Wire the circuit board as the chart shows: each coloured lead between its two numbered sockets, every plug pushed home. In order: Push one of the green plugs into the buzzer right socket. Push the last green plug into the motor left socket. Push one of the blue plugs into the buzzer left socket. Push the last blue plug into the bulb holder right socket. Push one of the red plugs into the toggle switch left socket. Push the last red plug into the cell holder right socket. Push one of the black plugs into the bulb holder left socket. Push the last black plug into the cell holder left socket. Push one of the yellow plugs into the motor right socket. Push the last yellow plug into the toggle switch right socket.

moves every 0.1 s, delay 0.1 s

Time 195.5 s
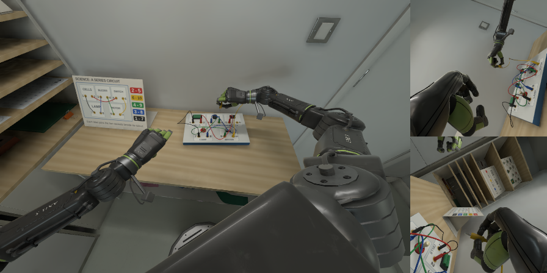C550 R522611396439566543421444474001t518535606i519556608m507545563r490543556l478542551e597575316 L460601331507562578436563456009t518470606i518436608m506457574r490460566l478461560e382588233 E471550

R538523518524507486500m500500502
R535531517521507483500i500497498r500500501
R533536516518507482500
R526537512515506484500
R519535508511506486500t501505498i501496498
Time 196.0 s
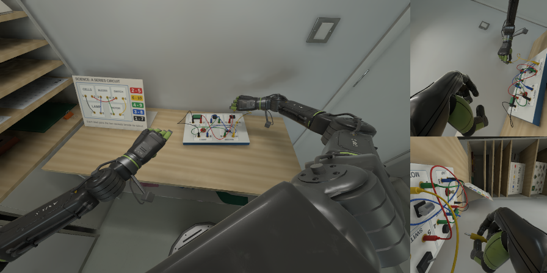C550 R542627408464556574407480469001t518534606i519556607m507545565r490542558l478541552e599578313 L460601331507562578436563456009t518470606i518436608m506457574r490460566l478461560e382588233 E471550

R512531504508505489500t501506497i501495498m500500499r500500499
R507525502506503491500t501505498i501496498
R503518500503502494500t500504498
R501511499501502497500i500496499
R500505498m500500501
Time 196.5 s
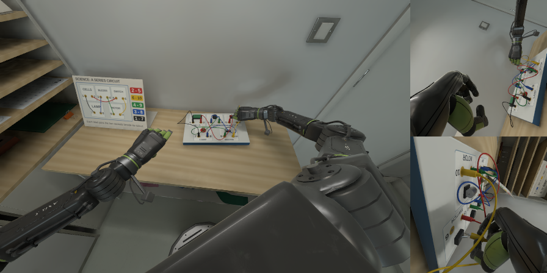C550 R548641410478552583403499474001t518535606i519556608m507545564r490542557l478541552e597583312 L460601331507562578436563456009t518470606i518436608m506457574r490460566l478461560e382588233 E471550

Rr500500501
hold
hold
hold
R499498499
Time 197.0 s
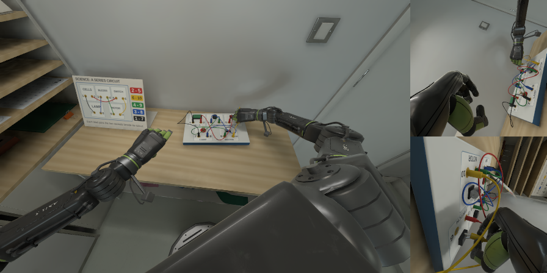C550 R548642410478552583403500475001t518535606i518557608m507545565r490542558l478541552e597583312 L460601331507562578436563456009t518470606i518436608m506457574r490460566l478461560e382588233 E471550

hold
R499498499
hold
hold
R499504500500500501500
R499509501499500503500
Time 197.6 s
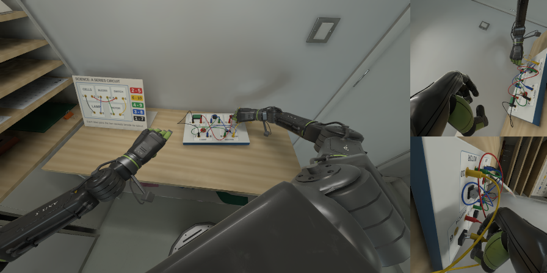C550 R547642410478552583403499475001t518535606i518557608m507545565r490542558l478541552e597584313 L460601331507562578436563456009t518470606i518436608m506457574r490460566l478461560e382588233 E471550

R500509501
R500506500499500501500
R500504499
R500504498
R501502497
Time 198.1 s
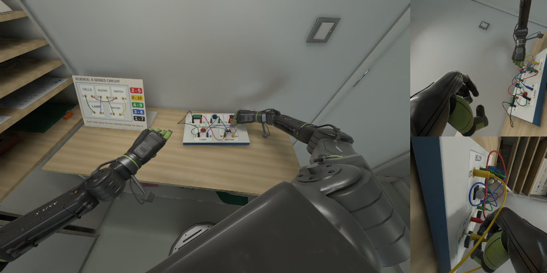C550 R547647411476553582403496475001t518535606i518557608m507545565r490542558l478541552e594587313 L460601331507562578436563456009t518470606i518436608m506457574r490460566l478461560e382588233 E471550

R501500496
R501499495
R502499495
hold
hold
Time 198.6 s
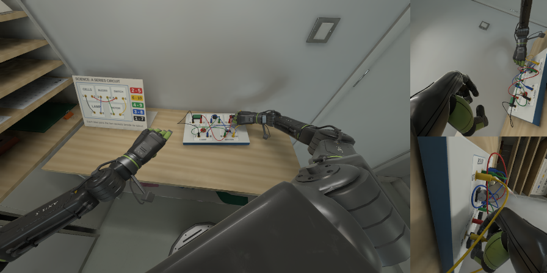C550 R548647410477553582403496475001t518535606i518557608m507545565r490542558l478541552e595587313 L460601331507562578436563456009t518470606i518436608m506457574r490460566l478461560e382588233 E471550

hold
R499499499t500506497i501494496l500500501
R500500499t501509496i502491495r500500499l501500500
R500501499m500500499l500500499
R500502499t501510496i502491495r500501498
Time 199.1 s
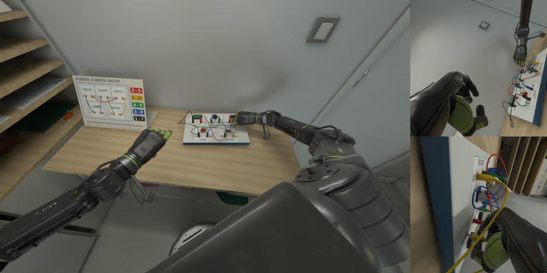C550 R548648410477553582403496475000t518535606i519556608m507545565r490542558l479541552e595587313 L460601331507562578436563456009t518470606i518436608m506457574r490460566l478461560e382588234 E471550

R500503499t501512494i502489493
R501504498t502513493i502487492m500500499
R501505498t503515492i503485491l500501500
R501507499t503517491i503484490
R501507499t503518489i503482488
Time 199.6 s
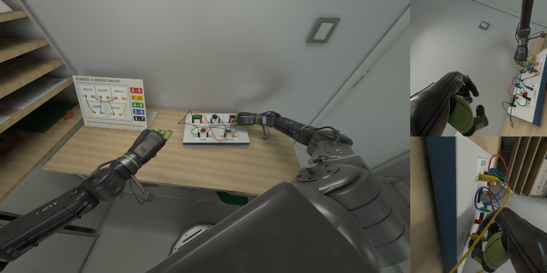C550 R548649410476553582403496475000t517536606i519557608m507545563r490543556l478542551e594589313 L460601331507562578436563456009t518470606i518436608m506457574r490460566l478461560e382588234 E471550

R500507498
R501509498
R501510498
R501510498
R501511498
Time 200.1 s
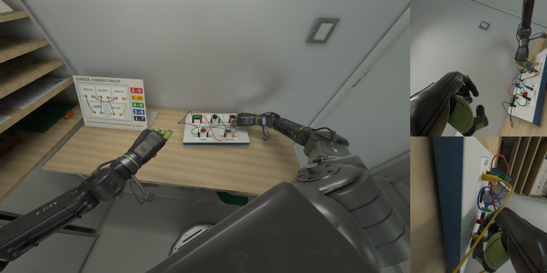C550 R549650410476552582403496475000t515536605i519557608m507545563r490543556l478542551e593590314 L460601331507562579436563456009t518470606i518436608m506457574r490460566l478461560e382588234 E471550

hold
R501510498
hold
hold
R500502498
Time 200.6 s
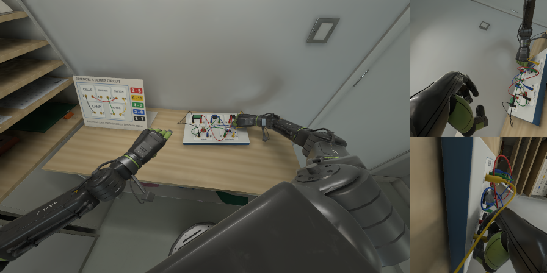C550 R549652410476552582403496475000t515536605i519557609m507545563r490543556l478542551e592591314 L460601331507562578436563456009t518470606i518436608m506457574r490460566l478461560e382588234 E471550

R500500498t505513493i503486491
R500499499t502505498i501495497
Rt500499500i500501500
Rt499497500i500503500
Rt499495500i499505500
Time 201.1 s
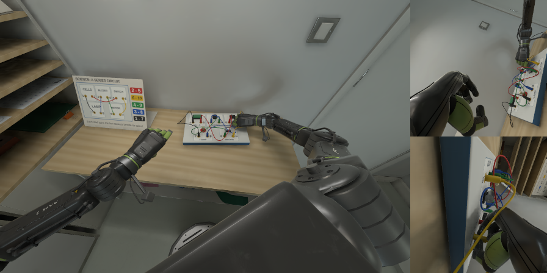C550 R548651410476553582403496475001t515535606i519558609m507545563r490543556l478542551e592590313 L460601331507562578436563456009t518470606i518436608m506457574r490460566l478461560e382588234 E471550

R500499499t501489501i499511499m500499505r500498503l501498503
Rt502492501i499509499m500500506r500499503l500499503
Rt502496501i499505500m500500506r500498507l501498505
R500496498m500500506r500500504l500499502
R501486497t501501500i500499500m500499505r500500504l500500502
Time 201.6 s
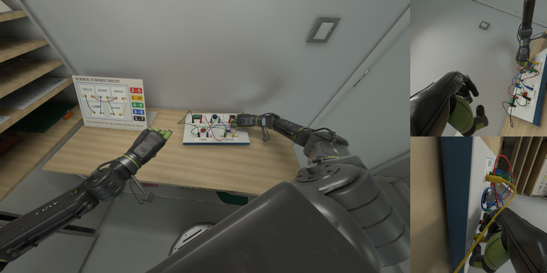C550 R549652409477553582403496475015t516526607i517568608m507544569r490541561l478540555e593590313 L460601331507562578436563456009t518470606i518436608m506457574r490460566l478461560e382588233 E471550

R501474495500501501500r500500502l500500502
R502462491500501502500r500500502
R504454487499501503500m500500501
R509449482498502506500r500499501l501500502
R513450477497503509500r500499501
